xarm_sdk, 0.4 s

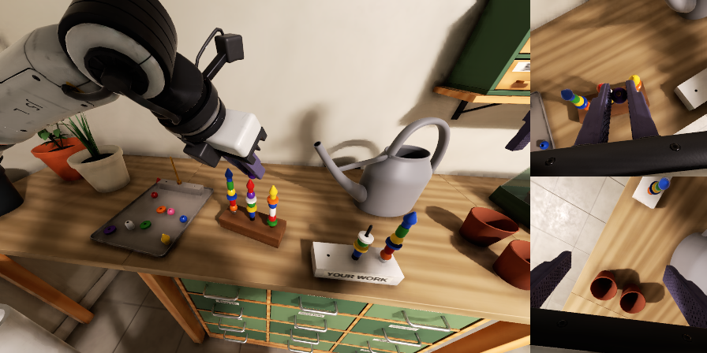R 392 -387 327, 0 0 -100, 94 34 0, 128. L 460 66 245, 56 -25 -79, -41 -91 -1, 21. Base. Head 6 35. Camera 158 9 443, 81 9 -57, 10 -99 0
right.set_servo_cartesian([392.2, -386.7, 327.5, -180.0, 0.1, 109.8])
right.set_gripper_position(850)
left.set_servo_cartesian([460.1, 66.4, 245.3, -179.4, -38.0, -24.8])
left.set_gripper_position(139)
base.move(0.0, 0.0, 0.0)
head.move(6.0, 35.0)

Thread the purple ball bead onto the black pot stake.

right.set_servo_cartesian([392.2, -386.9, 327.3, -180.0, 0.1, 109.8])
left.set_servo_cartesian([425.8, -39.3, 231.7, -180.0, -38.3, -31.8])
left.set_gripper_position(3)
base.move(-0.1, 0.0, 0.0)
